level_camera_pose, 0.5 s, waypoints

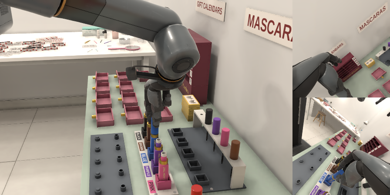R 20 335 654, -1 100 -1, -19 1 98, 10, tips 16 33 123, 25 60 125, 6 60 125, -14 42 56. L -25 57 1043, 0 100 0, -99 0 -12, 96, tips 17 13 122, 29 -106 123, 6 -107 125, -18 -107 121. Base. Camera 448, 0 39 92, 100 0 0
R505584413499600499481501598010t500500500i500500500m500500500r500500500 L494514511500600500401500488096t500500500i500500500m500500500r500500500 B500500500

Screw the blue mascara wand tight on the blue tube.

R505584414499600500554500584000t502512496i499492498m500495498
